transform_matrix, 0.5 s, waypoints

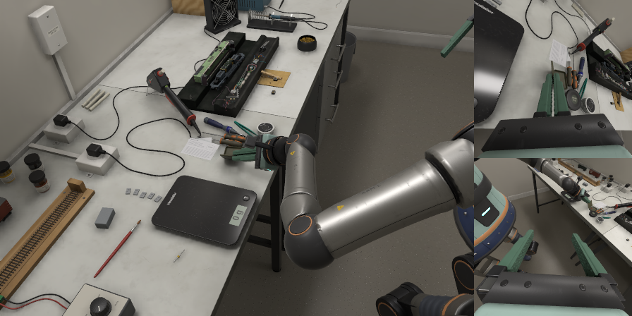R 364 -63 264, -16 84 -52, 98 18 -1, 80. L 533 446 49, 76 36 -55, 65 -45 61, 3. Camera -225 730 796, 69 -26 -68, -41 -91 -7
right matrix: -0.085 0.984 -0.158 0.364 0.517 0.179 0.837 -0.063 0.852 -0.011 -0.524 0.264; gripper: 0.080
left matrix: 0.023 0.654 0.757 0.533 0.819 -0.447 0.361 0.446 0.574 0.611 -0.545 0.049; gripper: 0.003

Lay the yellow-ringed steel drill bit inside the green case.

right matrix: -0.085 0.984 -0.157 0.364 0.517 0.179 0.837 -0.063 0.852 -0.010 -0.524 0.264
left matrix: -0.010 0.616 0.788 0.529 0.838 -0.425 0.343 0.448 0.546 0.663 -0.512 0.043; gripper: 0.018
